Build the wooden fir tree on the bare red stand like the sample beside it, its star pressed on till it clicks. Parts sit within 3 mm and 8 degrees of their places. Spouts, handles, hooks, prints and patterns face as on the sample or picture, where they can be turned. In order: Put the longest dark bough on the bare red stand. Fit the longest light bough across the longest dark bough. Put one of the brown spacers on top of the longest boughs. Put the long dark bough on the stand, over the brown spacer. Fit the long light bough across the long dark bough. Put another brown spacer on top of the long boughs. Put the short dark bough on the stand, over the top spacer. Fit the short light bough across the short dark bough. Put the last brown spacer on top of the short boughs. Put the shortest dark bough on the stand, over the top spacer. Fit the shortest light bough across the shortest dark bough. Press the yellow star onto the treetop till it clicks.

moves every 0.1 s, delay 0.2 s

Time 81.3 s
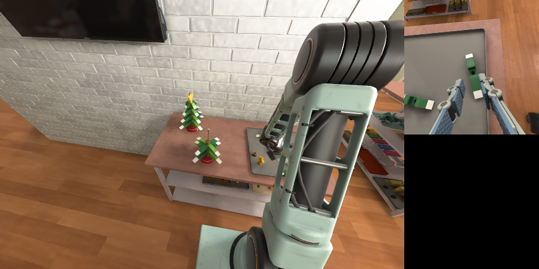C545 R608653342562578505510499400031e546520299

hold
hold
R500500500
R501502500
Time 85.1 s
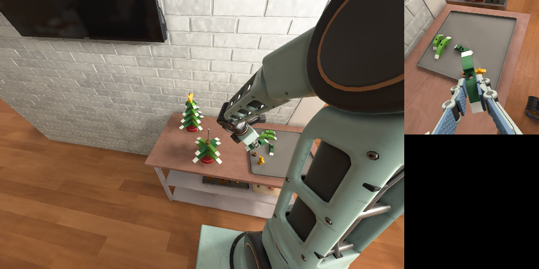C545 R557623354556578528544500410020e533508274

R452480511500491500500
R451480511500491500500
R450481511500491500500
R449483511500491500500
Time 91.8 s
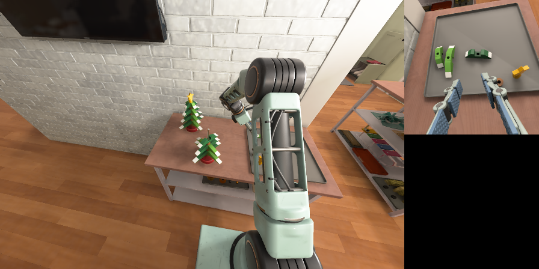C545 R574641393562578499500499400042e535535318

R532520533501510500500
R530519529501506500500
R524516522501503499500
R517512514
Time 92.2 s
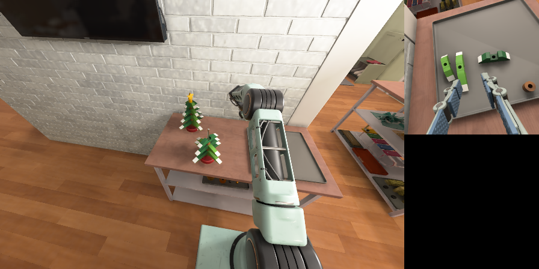C545 R589650407561578488483498401042e542559332

R509507508
hold
hold
hold
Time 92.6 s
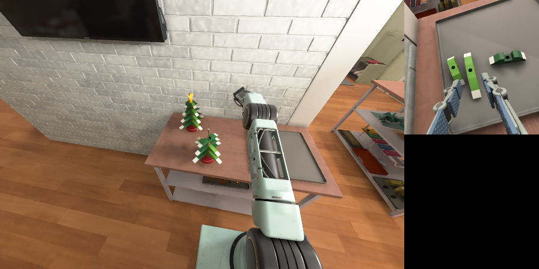C545 R595654412561578487481499402042e545574337

hold
hold
hold
R500499501
hold
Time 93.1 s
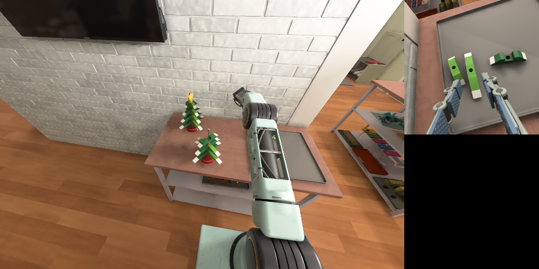C545 R595654412562578488481499402042e545573337

hold
hold
R503511499
R507522498
R510527498
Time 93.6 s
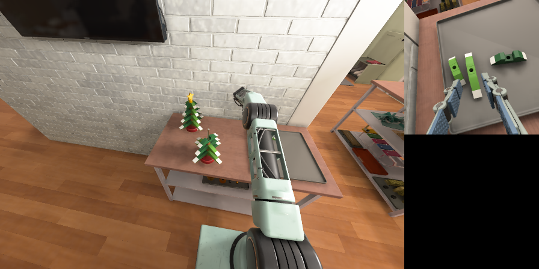C545 R595654413562578488481500402042e545573337

R509524499
R507520499
R504514499
R502507499
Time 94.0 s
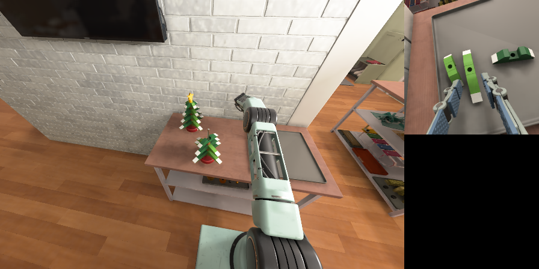C545 R598664412562578488481499402042e547579338

R501502500
hold
R500500500500500501460
R500500500500500500460
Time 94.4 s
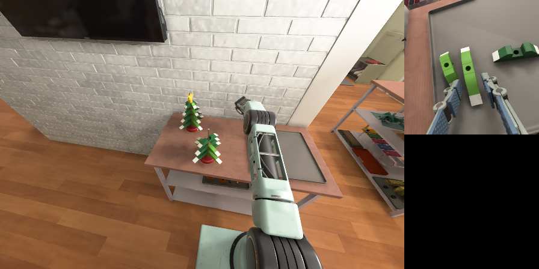C545 R600668411562578488481499402042e548581339

R500499500500500500460
hold
R500500500
hold
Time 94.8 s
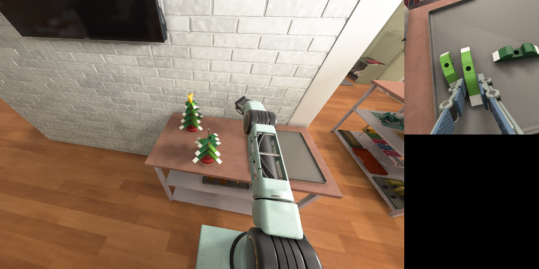C545 R600668411562578488481499402021e548581338

hold
hold
hold
R500489500
R497477501
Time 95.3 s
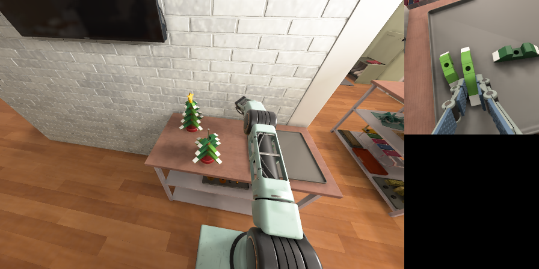C545 R600668411561578488481499402020e548581338

R487467502502496500500
R476464503503491499500
R473467502504487499500
R475475501504484500500
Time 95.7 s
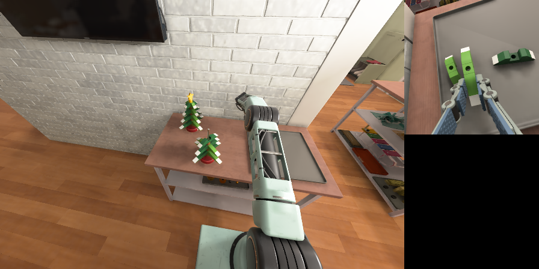C545 R597660412562578490484500401020e547573337

R478480500505483501500
R478481499505483501500
R479482498504483501500
R479482498504482501500
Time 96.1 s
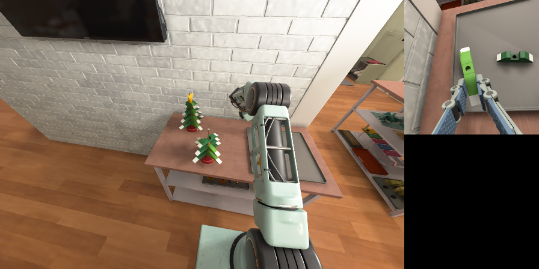C545 R586647413562578510507508401020e542550328

R479483498504482501500
R479483497504482502500
R479483496504483502500
R479482495503482502500
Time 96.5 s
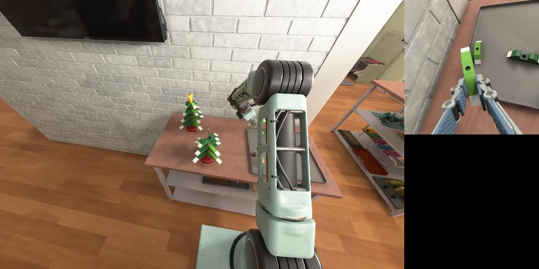C545 R577640412555577532533515407020e539535317

R479483494502482502500
R480483494502482502500
R480483493502482502500
R479483491501482502500
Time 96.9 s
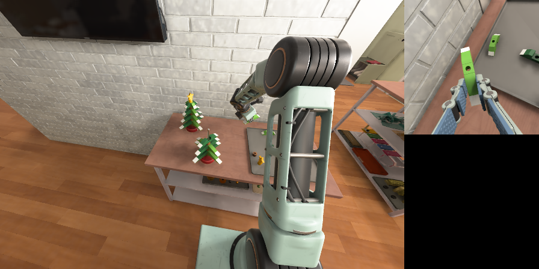C545 R568632410542576549556520420020e540524306

R480483490501481501500
R480484490501481501500
R480485489500482501500
R481485489500482500500
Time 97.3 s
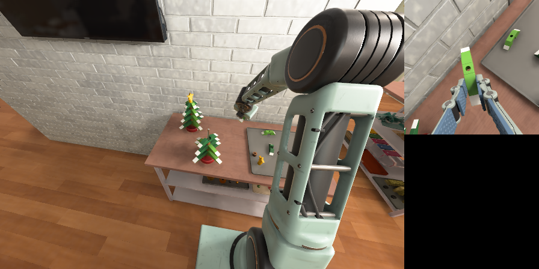C545 R559624406525576560576524439020e542517295

R482485488500482500500
R482486487499482500500
R483487486499482499500
R483488485499482499500
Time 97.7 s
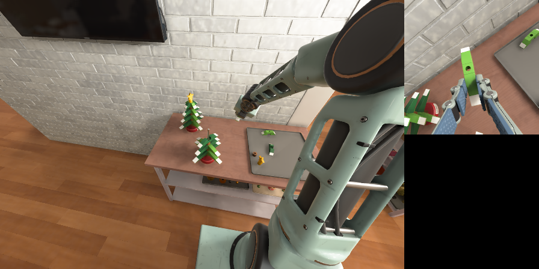C545 R550618401508575565589524462020e549513284

R482488484499482498500
R482487483499481498500
R482488483500481498500
R483489483500481497500
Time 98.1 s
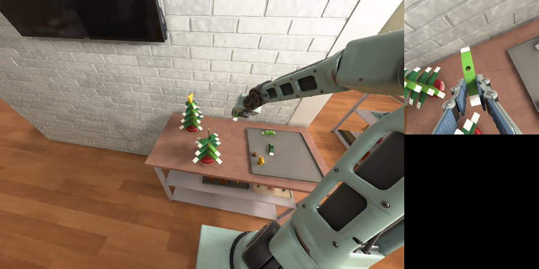C545 R543612394492576565597521486020e562512275

R483490481500481497500
R484490481500481497500
R484491481501481496500
R483493481501482496500
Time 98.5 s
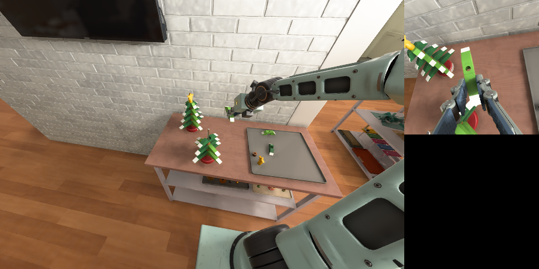C545 R535606386479577561598517514020e576516268

R483494480501482496500
R483495479502482495500
R483497480502482496500
R480499479502482496500
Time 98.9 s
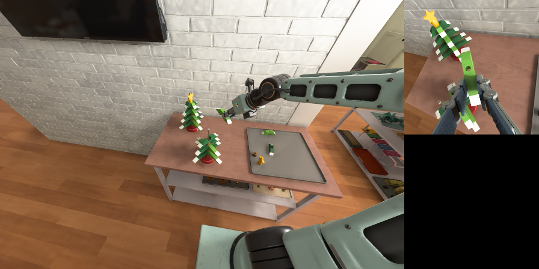C545 R528602378468577555591510540020e588523264

R477503477502484496500
R474506476502487497500
R477508481502492498500e496496499
R484509489
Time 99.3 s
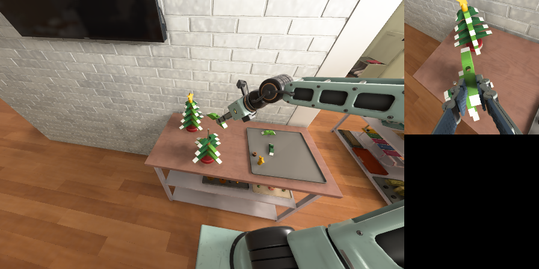C545 R519602368460578548578502562020e595528263

R491507494
hold
R500500500
hold
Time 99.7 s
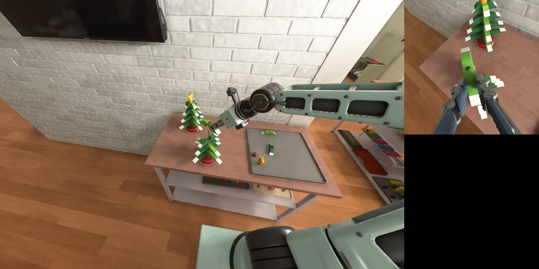C545 R512605362458578547574499568020e593526263

hold
R500506500
R500512500
R500514500
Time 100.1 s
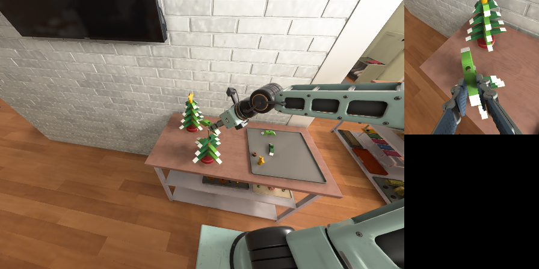C545 R512606362458578547574499568020e593526263

R500512500
R500510500
R500509500
R500505500
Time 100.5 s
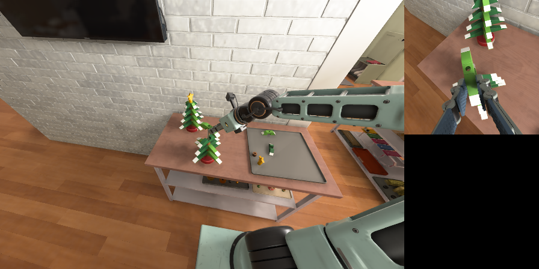C545 R512611363458577547574500568020e592526265

hold
hold
R500506500
R500512500
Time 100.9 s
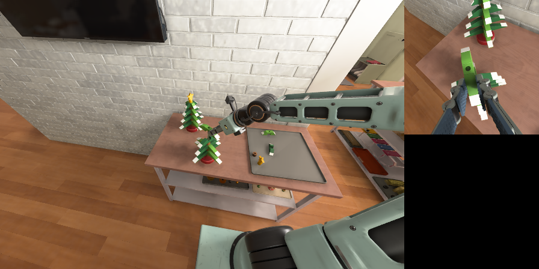C545 R512613363458578547574500568020e592526266

R500518500
R500522500
R500522500
R500518500
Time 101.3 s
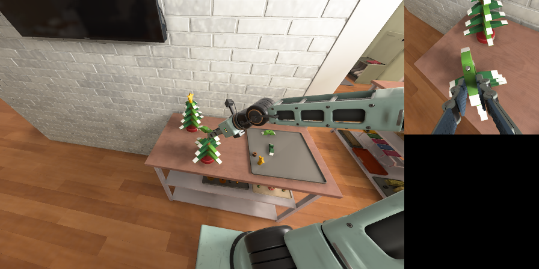C545 R512618363457577547574500568020e591525268

R501513500
R500511500
R500510500
R500510500
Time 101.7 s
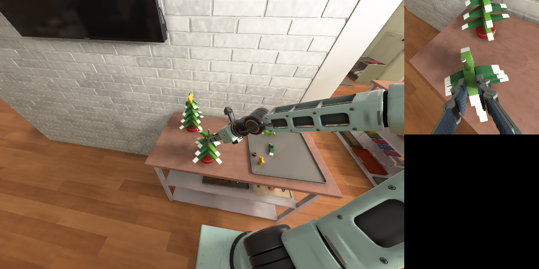C545 R512626363457577547574500568020e587524272

R500507500
R500505500
hold
hold
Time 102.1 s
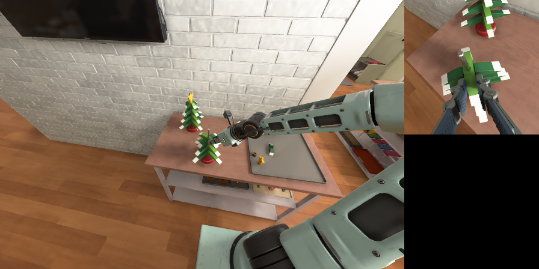C545 R512630362457577547574500568020e585523274

hold
R500500500500500500522
hold
hold
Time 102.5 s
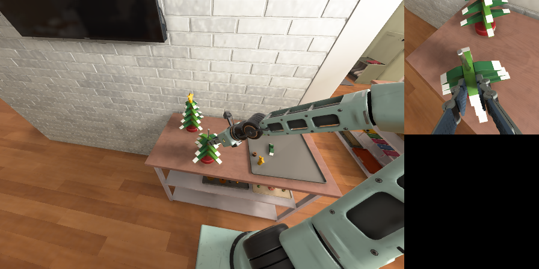C545 R512631362458578547574500568020e584523275

hold
hold
hold
hold
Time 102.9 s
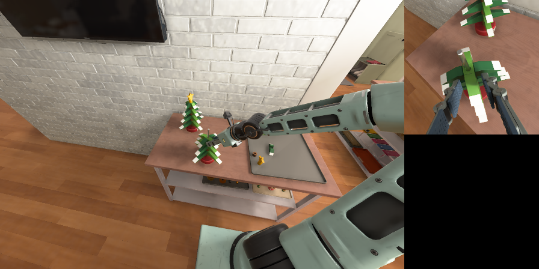C545 R512631362458578547574500568042e584523275

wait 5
R505493495
R512487490500499500500e521509478
R525486488500498500500e538522470
R536490491499495500500e551538470
R545498498499491500500e557555477
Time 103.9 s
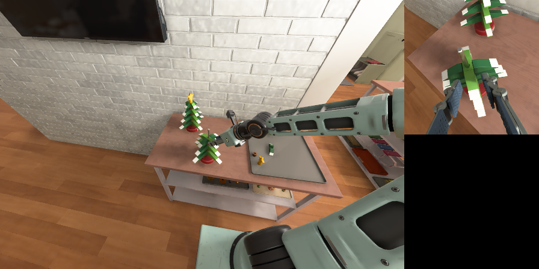C545 R516627360457578546573499568042e589524270

R548507504499487499491
R549514508498486498500
R549517509498486498500
R547519510498485498500
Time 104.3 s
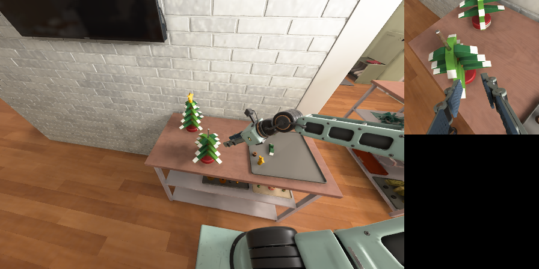C545 R535627359452579539562499578037e611545260

R547521511499485497500
R545522512499485497500
R544523512499485497500
R545525513499485497500
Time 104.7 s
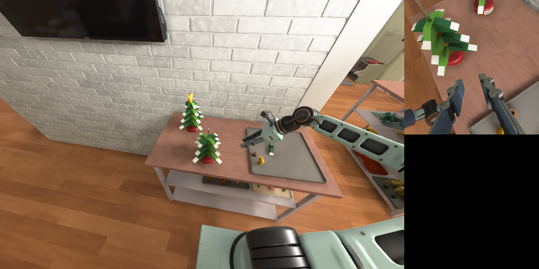C545 R556635364447581526544499590033e621568262

R543526513499486497500
R539526512499487497500
R535526511500489497500
R527523508500494498500
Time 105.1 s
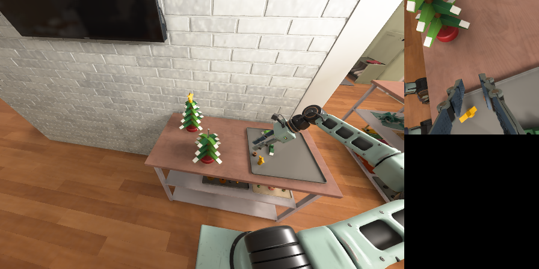C545 R574645369445582513523500597033e623581271

R518518506500498498500
R509510503500499498500
hold
hold
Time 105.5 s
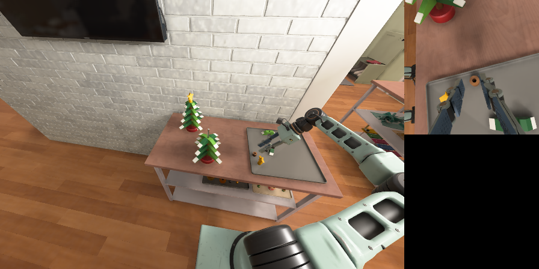C545 R585654372445583508515500599033e622587278

hold
R497511501
R493521502
R490526502
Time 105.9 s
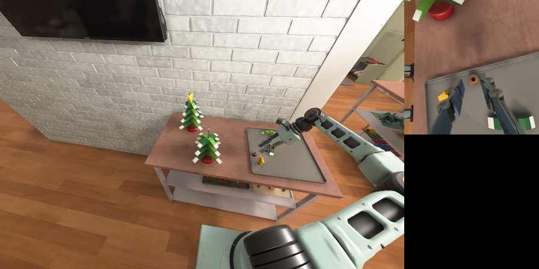C545 R585655372446584508514499599033e621587279

R491524501
R493519501
R495515500
R497508500
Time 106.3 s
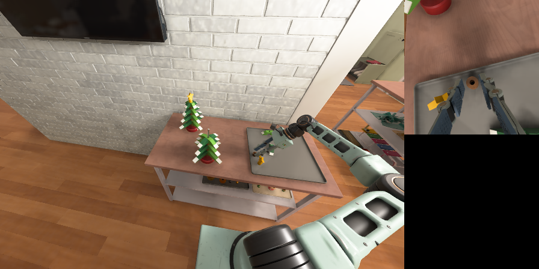C545 R581665373446584508514500599033e621592280

hold
hold
R500500500500500500467
hold
hold
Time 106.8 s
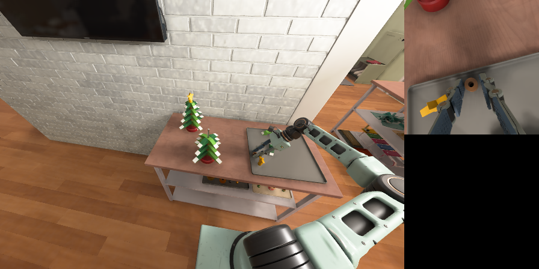C545 R580668373446584508514500599033e621594280

hold
hold
hold
hold
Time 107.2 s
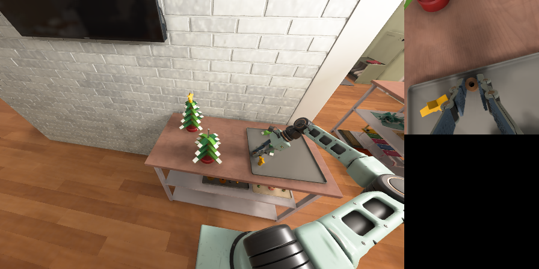C545 R580668373446584508514500599023e621594280

hold
R500490500
R499480500
R493469500500502500500
R484464499500504500500
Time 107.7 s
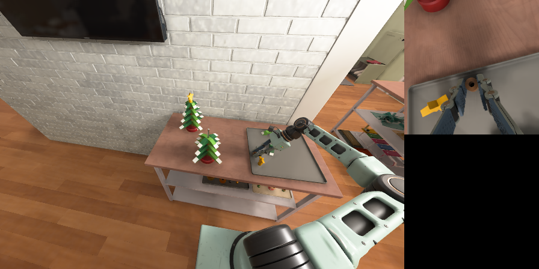C545 R580667373446584508514500599023e621593280

R476460498500507500500
R471461498500510500500
R468463498500511501500
R466464497500511501500
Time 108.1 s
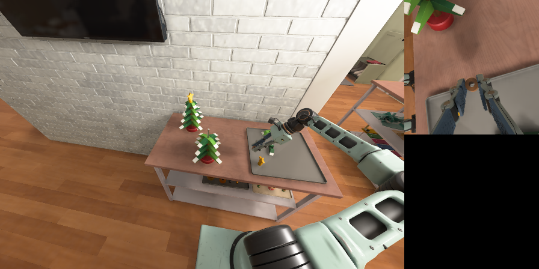C545 R574652373447584512521499598023e621583277

R463465497500512501500
R463466498500512501500
R463468498500512501500
R462468498500512501500
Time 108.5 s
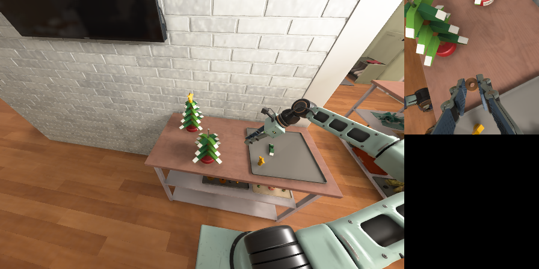C545 R559636371450584521537499593023e620569273

R460469498500512501500
R460471498500511501500
R459472498500512501500
R459474498500512500500
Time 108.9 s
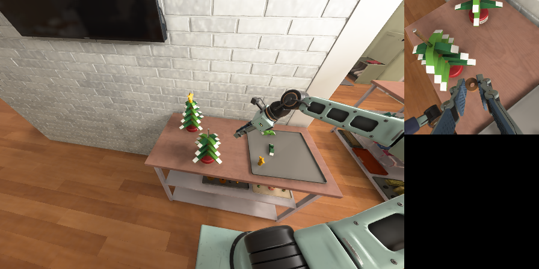C545 R543622370454584530554499584023e614554271

R457476497500512500500
R456479497500511501500
R459485498500508501500
R465492499500505501500
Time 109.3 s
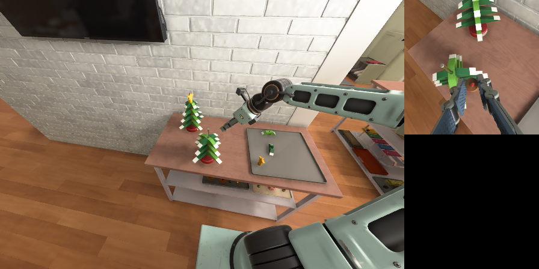C545 R524611369460584537568499573023e601536271

R474498499500503501500
R483501499
R492501500
hold
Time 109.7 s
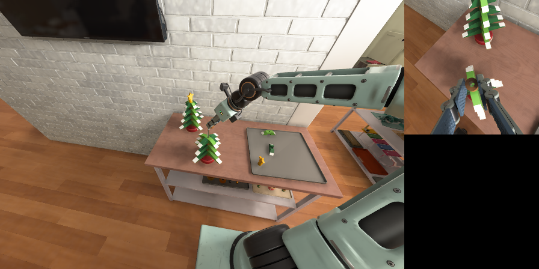C545 R509607368463584541574500567023e588525274

hold
hold
hold
R500504500
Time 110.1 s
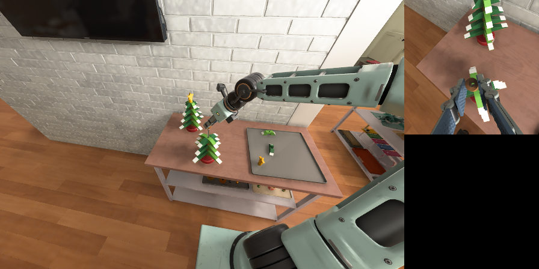C545 R507607368463583541574500567023e587525275

R500509500e495496501
R500510500e494496502
R500509500500500499500e497498502
R500506500
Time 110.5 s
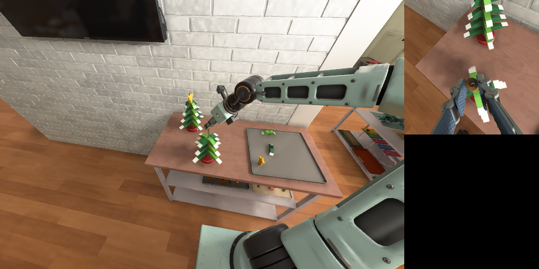C545 R507609368463583541575500567023e586524275

hold
hold
R500505500
R500512500
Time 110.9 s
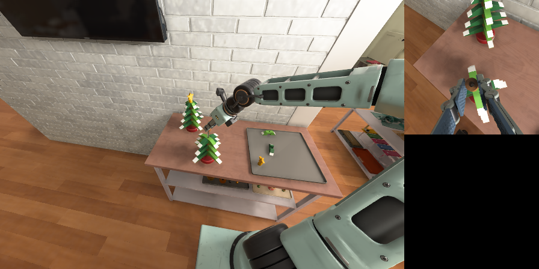C545 R507611368464584541575500567023e585524276

R500519500
R500523500
R500523500
R500518500
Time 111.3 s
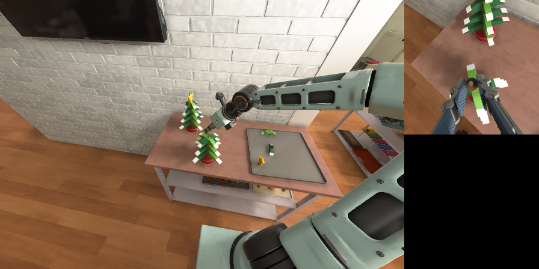C545 R506617368464584541574500567023e584524278

R500512499
R500507500
R501503500
R500501500
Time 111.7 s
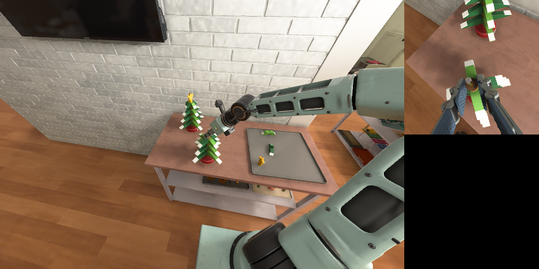C545 R506625368464584541574500567023e583524281

hold
hold
R500500500500500500519
hold
hold
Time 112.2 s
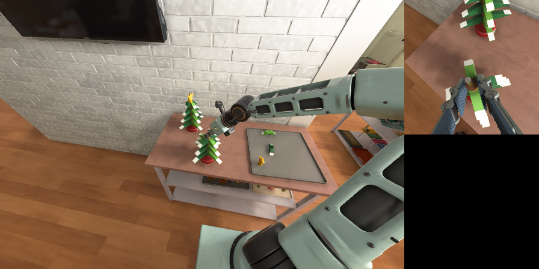C545 R507625368464584541574500567023e582524281

hold
hold
hold
R505493495
R512485490
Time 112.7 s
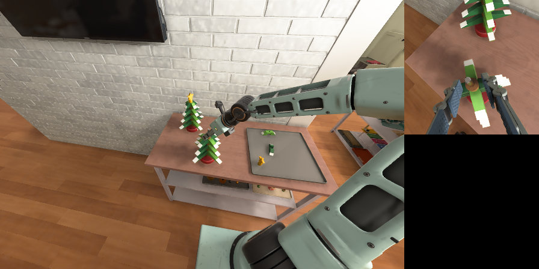C545 R507625368464584541574500567042e582524281

R524480488
R534480492500502500500
R543487503500506501500
R546497514501511501500e510504483
